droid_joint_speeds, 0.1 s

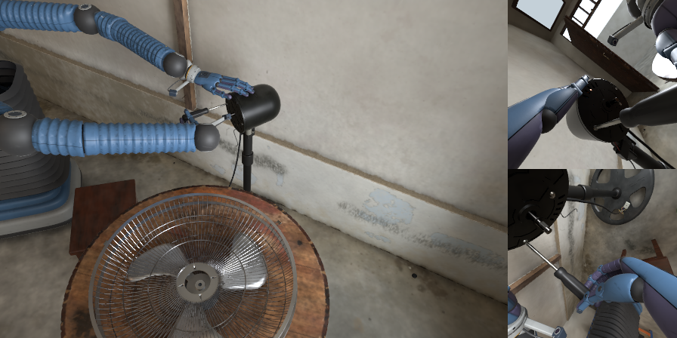R joints -63 127 65 54 160 -93 73, 865 -472 822, -19 98 6, 3 7 -100, 21, tips 14 25 144, 23 61 142, 6 61 143, -11 46 135. L joints 109 -15 -95 43 39 -25 53, 1017 -438 818, 52 -30 -80, -60 54 -59, 26, tips 62 -120 84, 25 -157 116, 2 -165 124, -19 -154 120. Torso joints 127. Camera 766 -1476 1616, 23 65 -73, 96 -29 5

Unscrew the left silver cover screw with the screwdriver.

[-0.01, 0.03, 0.00, -0.05, 0.01, -0.02, -0.01, 0.94, 0.000, 0.000, 0.000, 0.000, 0.000, 0.000, 0.000, 0.000, 0.000, 0.000, 0.000, 0.000, -0.04, 0.00, -0.01, 0.00, -0.06, 0.01, 0.04, 0.89, 0.000, 0.000, 0.000, 0.000, 0.000, 0.000, 0.000, 0.000, 0.000, 0.000, 0.000, 0.000, -0.001]
